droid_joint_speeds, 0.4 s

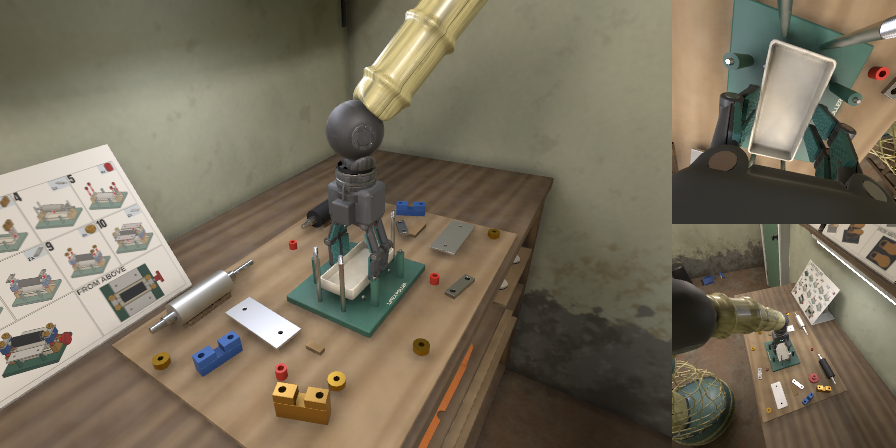R joints 130 26 22 105 -53 -42 -39, 737 -235 69, 0 0 -100, -98 19 0, 67. Torso joints 610. Base. Camera 519 302 464, 38 -79 -48, -91 -40 -5

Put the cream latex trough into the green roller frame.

[-0.04, -0.02, -0.02, -0.01, -0.02, 0.05, 0.01, 0.49, 0.000, 0.000, 0.000, 0.000]
